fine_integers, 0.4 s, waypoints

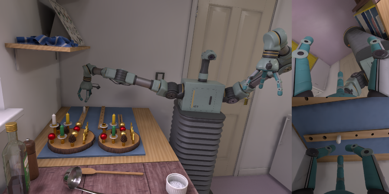R -33 -864 143, -2 -12 -99, 91 -41 3, 29, tips 0 -23 146, 20 12 146, -19 11 146. L 420 165 418, 0 0 -100, 0 -100 0, 142, tips 0 82 147, 71 -41 147, -71 -41 147. Base. Camera 1285 -411 568, -96 1 -27, -1 100 8
-3259,-86411,14339,25582,16509,-1299,2938,0,-2281,14620,1986,1169,14646,-1918,1120,14613,42001,16460,41780,-31412,-11,32,14210,0,8201,14656,7109,-4105,14652,-7109,-4104,14653,0,0,0

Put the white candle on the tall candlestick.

-4129,-87263,4981,25545,16694,-1115,2914,0,-2232,14622,2026,1217,14646,-1909,1169,14621,42042,16498,41758,-31420,-13,35,14210,0,8202,14656,7109,-4105,14652,-7109,-4104,14653,4,3,1
